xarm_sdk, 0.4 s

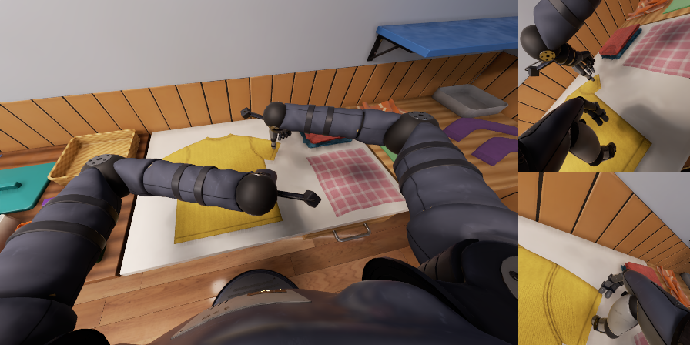R 617 -185 846, 0 0 -100, 86 -51 0, 40, tips 15 19 124, 24 74 125, 6 74 125, -10 40 66, -21 39 60. L 364 -90 877, 1 0 -100, -94 33 -1, 40, tips 15 -19 124, 23 -74 125, 6 -74 125, -10 -40 66, -21 -39 59. Base. Head -11 53. Camera 123 -15 1333, 59 -12 -80, -20 -98 0
right.set_servo_cartesian([617.4, -185.2, 846.4, -179.9, 0.1, 59.2])
right.set_gripper_position(353)
right.move_thumb(14.6, 19.2, 124.1)
right.move_index(23.8, 74.5, 125.2)
right.move_middle(6.0, 73.7, 124.8)
right.move_ring(-10.0, 40.2, 65.7)
right.move_little(-21.1, 38.8, 59.7)
left.set_servo_cartesian([363.8, -90.0, 877.1, -179.7, 0.1, -109.6])
left.set_gripper_position(353)
left.move_thumb(15.1, -19.1, 124.0)
left.move_index(23.2, -73.8, 125.2)
left.move_middle(6.0, -74.2, 125.3)
left.move_ring(-9.8, -39.9, 66.2)
left.move_little(-21.3, -38.9, 59.4)
base.move(0.0, 0.0, 0.0)
head.move(-11.4, 53.3)

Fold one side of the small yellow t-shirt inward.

right.set_servo_cartesian([617.3, -184.2, 835.8, -179.9, 0.1, 58.7])
right.set_gripper_position(355)
right.move_thumb(14.3, 19.4, 124.2)
right.move_index(23.7, 74.7, 125.2)
right.move_middle(6.0, 73.1, 124.9)
right.move_ring(-10.1, 40.2, 65.6)
right.move_little(-21.6, 38.6, 59.6)
left.set_servo_cartesian([346.0, -109.5, 839.7, -179.8, 0.3, -111.8])
left.set_gripper_position(358)
left.move_thumb(15.3, -18.8, 124.2)
left.move_index(23.6, -74.0, 125.6)
left.move_middle(6.0, -74.4, 125.4)
left.move_ring(-9.8, -39.9, 66.3)
left.move_little(-20.6, -38.9, 59.5)
